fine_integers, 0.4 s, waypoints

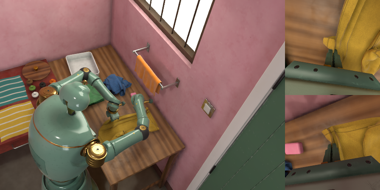R 654 -35 34, 33 2 -94, -23 -97 -10, 3. L 437 40 39, 3 7 -100, -25 -97 -7, 4. Base. Camera -272 -793 1672, 49 41 -77, 74 -66 12
65408,-3486,3374,-30170,3784,-5110,281,43749,3994,3895,-30446,3852,-253,358,0,0,0

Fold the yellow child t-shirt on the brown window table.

64982,-5397,5244,-28202,4002,-5041,20,43201,1824,6507,-29394,3698,-392,7,3,-2,-1
